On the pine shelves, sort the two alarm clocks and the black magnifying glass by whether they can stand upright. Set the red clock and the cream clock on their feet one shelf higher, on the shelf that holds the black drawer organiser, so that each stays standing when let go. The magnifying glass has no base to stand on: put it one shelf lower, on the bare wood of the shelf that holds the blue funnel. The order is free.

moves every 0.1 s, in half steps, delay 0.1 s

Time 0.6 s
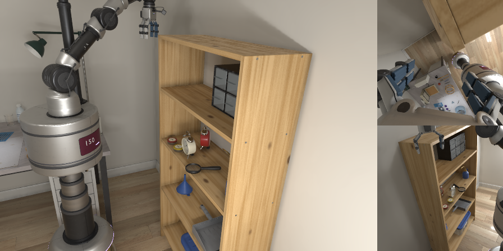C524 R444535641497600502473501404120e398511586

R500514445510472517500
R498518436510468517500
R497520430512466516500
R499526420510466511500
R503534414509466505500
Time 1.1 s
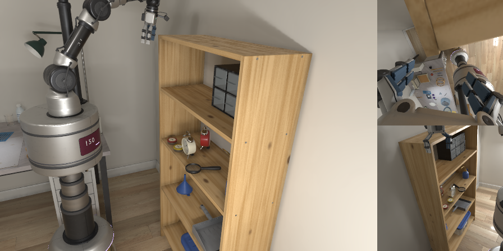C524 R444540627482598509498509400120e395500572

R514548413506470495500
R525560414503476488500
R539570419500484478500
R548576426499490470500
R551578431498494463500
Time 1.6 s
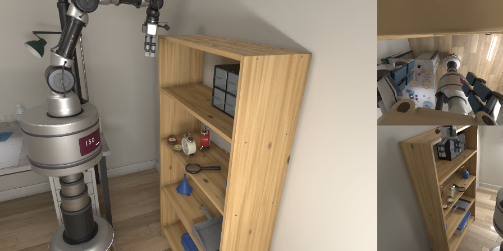C524 R449554606488599510520512403120e388492558

R552578437497494461500
R550574443498496459500
R549572450498496459500
R545568451500498458500
R543566455502496459500
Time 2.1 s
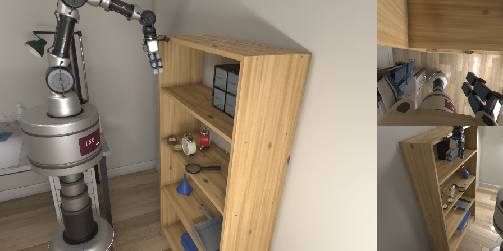C524 R461572591520598508527503404120e379487550

R539562457504496458500
R539560457505494460500
R537558458508494461500
R537558458508492461500
R535556457510490462500
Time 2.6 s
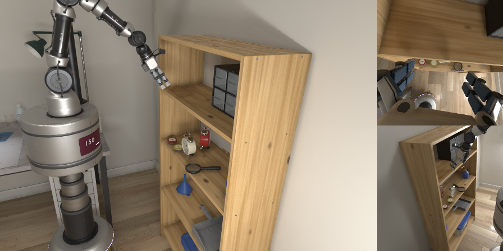C524 R471588580550585514531497405120e376486546

R531552458513488467500
R531548458517486470500
R532546456517486470500
R529542459516486472500
R525538464515488475500
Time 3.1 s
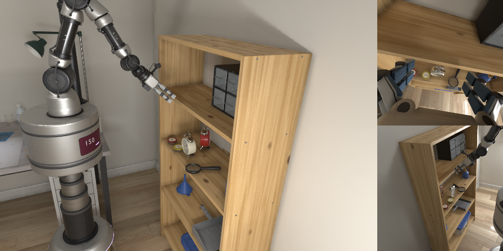C524 R478601570569566530541498409120e387489544

R519530471513488481500
R513526476511492486500
R508514485508494489500
hold
hold
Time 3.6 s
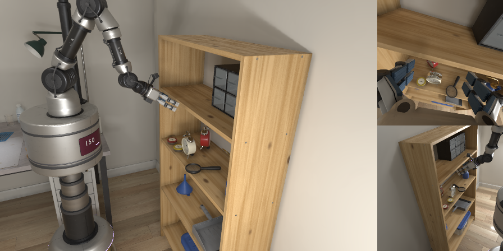C524 R482607564574553541549500413120e403496538

R500500500
hold
hold
R500506500
R500516500e498514501
R501528502e496528502
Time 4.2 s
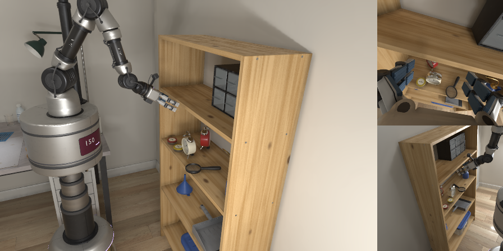C524 R482607563574553541549500413120e404497538

R500538500e495538503
R500544500e501544502
R500554500e509550500
R500558500e512552501
R500552500e507548501
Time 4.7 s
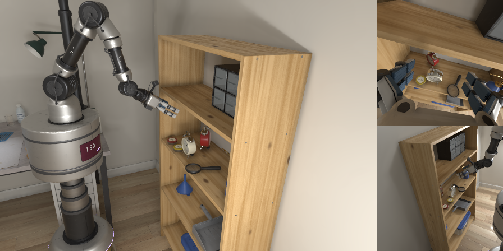C524 R482617564574553541549500413120e404506538

R500544500e498544501
R500544500e498544501
R500544500e498546501
R500548500e500546500
R500546500e500546500
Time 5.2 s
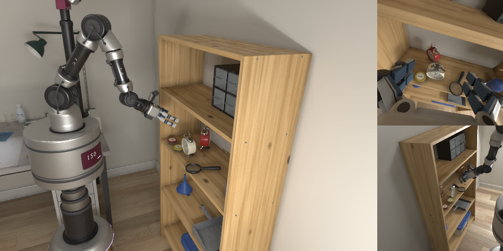C524 R482629564574553541549500413120e405518538

R500546500e498546501
R500546500e498546501
R500546500e498546501
R500548500e500546500
R500546500e500546500
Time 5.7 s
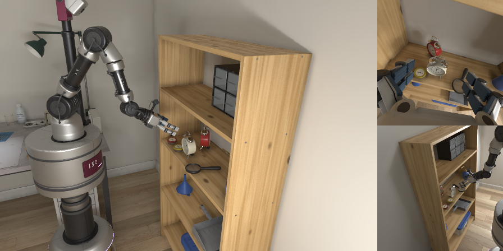C524 R482641564574553541549500413120e405530538

R500546500e500546500
R500544500e498544501
R500544500e498544501
R500546500e498546501
R500546500e498546501
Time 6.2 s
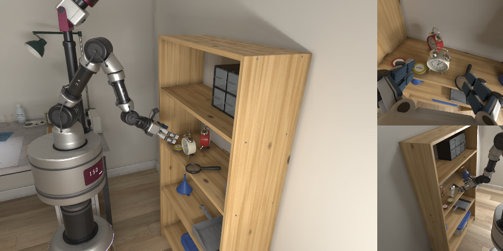C524 R482652564574553541549500413120e405541538

R500548500e500548500
R500544500e496544500
R500536500e487540502
R500524500e487528502
hold
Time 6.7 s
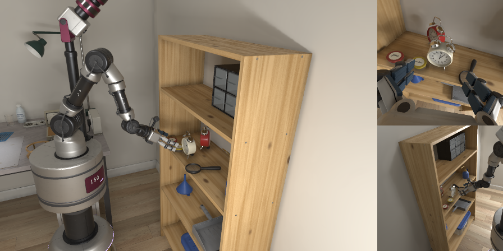C524 R482663564574553541548500413120e404552538

hold
R500502500
hold
hold
hold
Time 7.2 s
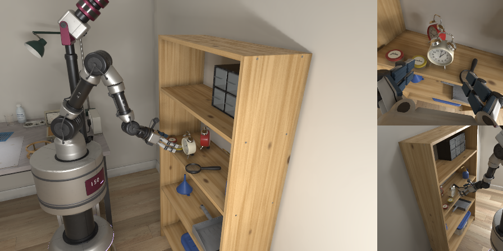C524 R482664564574553541549500413120e403554538

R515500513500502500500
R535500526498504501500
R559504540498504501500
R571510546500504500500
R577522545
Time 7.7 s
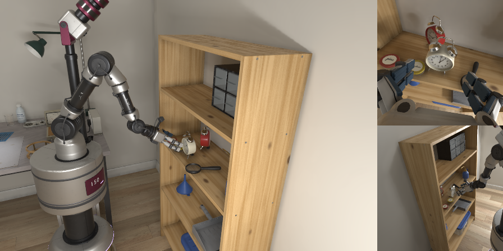C524 R490664569575553539547500412120e405555541

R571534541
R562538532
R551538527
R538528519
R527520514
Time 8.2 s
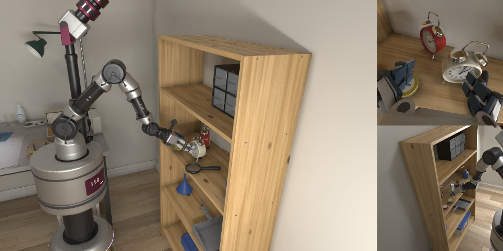C524 R505672578575553539546500411120e417565547

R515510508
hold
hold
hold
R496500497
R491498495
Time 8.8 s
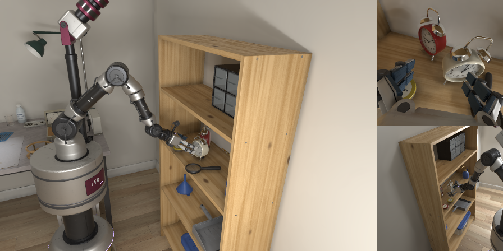C524 R508674579575553539546500411120e420568548

R486496494
R482494491
R475494485
R474490479500498500500
R485484469500494500500
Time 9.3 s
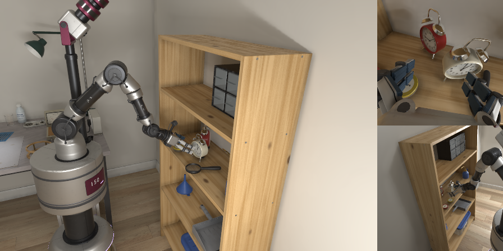C524 R504673577575553539546500411120e418566547

R502480459500488500500
R515478453501484502500
R522474454500482500500
R525474459500482500500
R526478467500484500500
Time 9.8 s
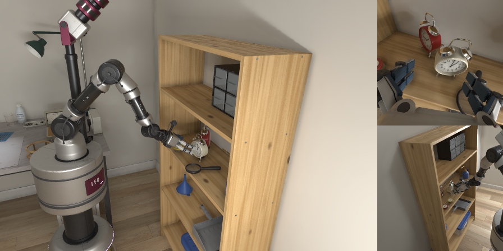C524 R504669569572553545553500415120e416564538

R524484475500488500500
R517488481499492498500
R510494489
R505498496500498500500
hold
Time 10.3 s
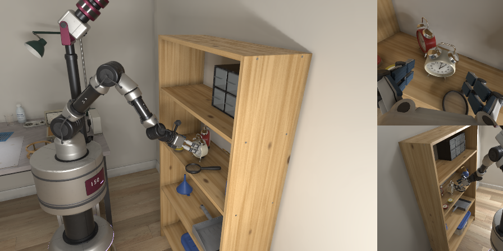C524 R509664561567553553562500422120e417565532

hold
hold
R511508510
R524518522500502500500
R538528533
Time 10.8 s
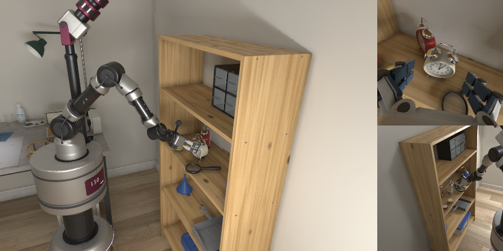C524 R511665562566553553563500422120e418565533

R543532535
R542532531
R536530529
R527522523
R519516517
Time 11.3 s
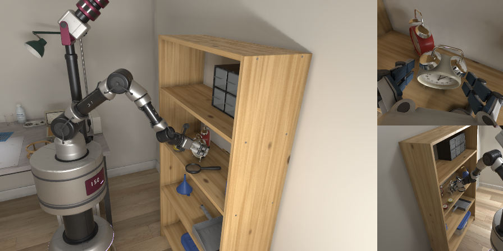C524 R520672570566553553562500422120e426573537

R511508508
hold
R500500500
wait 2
R500500500500500500463
hold
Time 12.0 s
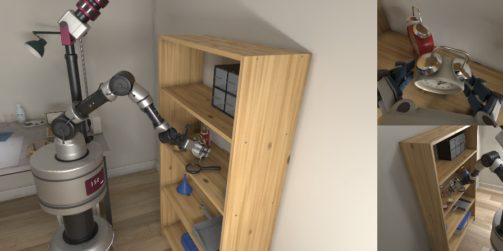C524 R522674572567553552562500421120e428576538

hold
hold
hold
hold
hold
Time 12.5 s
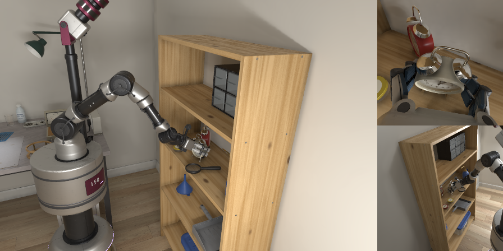C524 R522674572567553553562500421098e428576538

hold
hold
hold
R499482498
R496464495500502500500
R477442489500506500500
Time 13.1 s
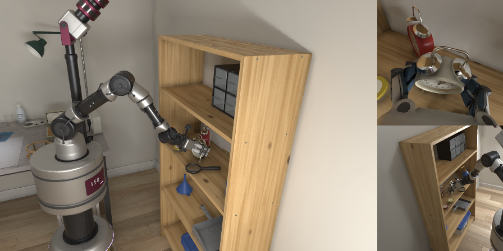C524 R522673572567553552562500421098e428576538

R453434481498512501500
R433424472498516501500
R422424467501520502500
R418424464501522502500
R416424465500522500500
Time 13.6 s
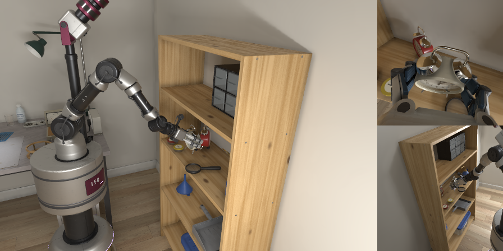C524 R511657567572554545553500415098e412560538

R419420466499524498500
R422418467499524498500
R428410470499526498500
R434404474499526498500
R444396480496524497500
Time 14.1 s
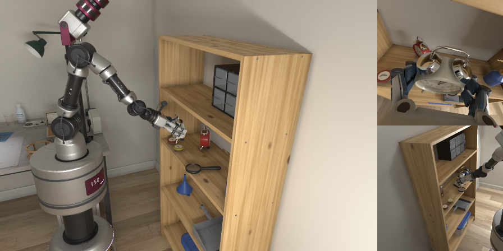C524 R491638558580553529534499406098e383545539

R455390484496522497500
R465384488498520496500
R477382489499520498500
R488392494499516498500
R497402499500510500500
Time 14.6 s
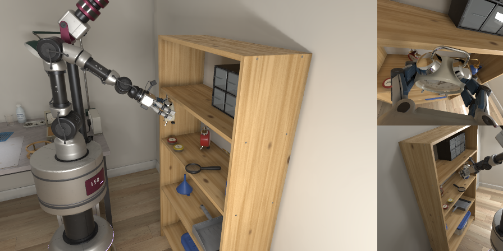C524 R481614554584552514518497402098e353541538

R506406504500508500500
R521400507502506499500
R543400515502506499500
R568414525503502501500
R588438535503500501500
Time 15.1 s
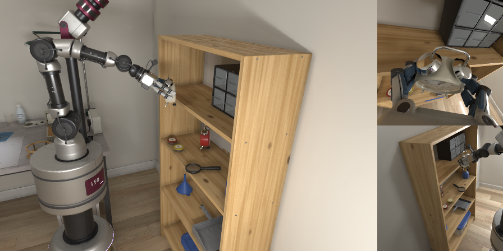C524 R483588555585552506508498400098e349542537

R602468542503498501500
R603488543
R598502542502496499500
R586514536
R569524527
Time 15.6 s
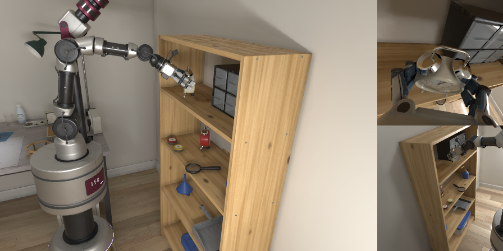C524 R505580564584554507509499400098e373543542

R547532519501498497500
R520532510
R504528503
hold
R497504499
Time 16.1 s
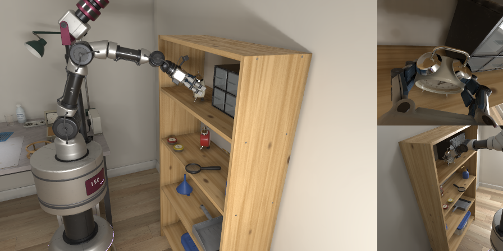C524 R517587569584553509511500401098e383545544

hold
hold
hold
R500502500
R500504500
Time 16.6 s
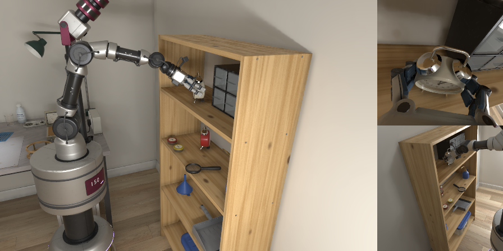C524 R517588569584553509511500401098e383545544

R500506500
R500506500
R498506501
R500498500
R500498500
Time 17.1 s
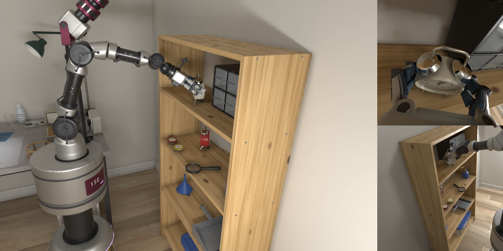C524 R517589569584553509511500401098e383545544

hold
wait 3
R498498501500500500522
R498500501
hold
hold
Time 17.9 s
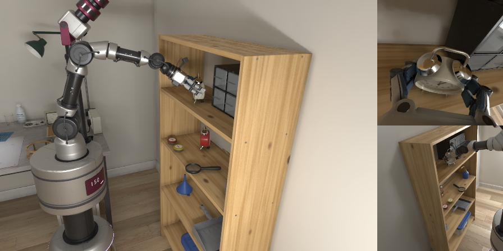C524 R517589569584553509511500401100e383545544

hold
hold
hold
R489494496
R471482494
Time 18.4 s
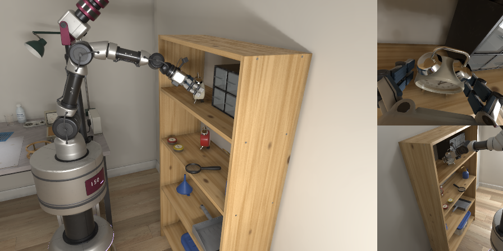C524 R517589569584553509511500401120e383545544

R446464493
R428452493
R412464492
R400490491501496502500
R397528494501492506500
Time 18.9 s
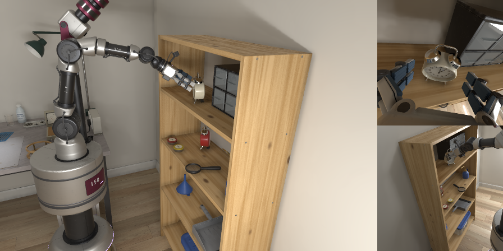C524 R504581567584553509511500401120e370542541

R403554498502488508500
R416578505502488508500
R427592509503488507500
R442600517503488507500
R453604523502488508500
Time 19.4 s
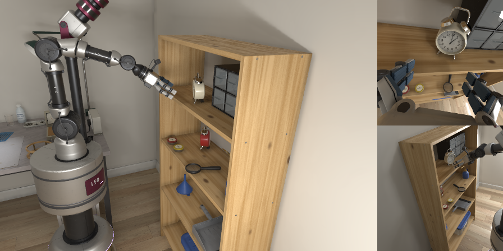C524 R481594568581556517519502402120e351541537

R469606533502490508500
R484606541503494507500
R503596547506496504500
R515580550506500504500
R523566551505502502500
